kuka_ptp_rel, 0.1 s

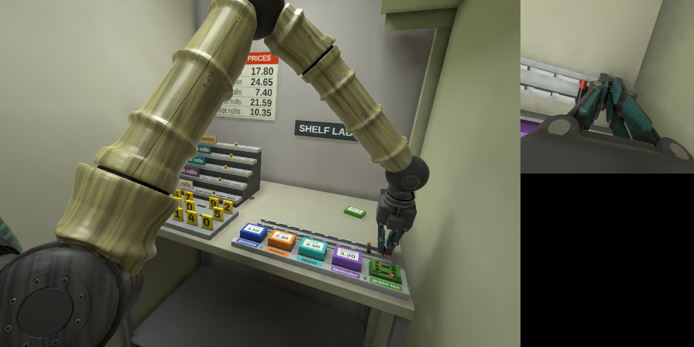R joints 153 26 -81 110 54 -41 -82, 247 -874 875, 20 -16 -97, -63 -77 0, 9. Torso joints 466. Camera -212 -368 1249, 92 -26 -30, -26 -96 4

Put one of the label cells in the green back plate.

PTP_REL {A1 -0.02, A2 -0.28, A3 -0.18, A4 -0.10, A5 -0.22, A6 -0.36, A7 0.28}
GRIP(0.3)
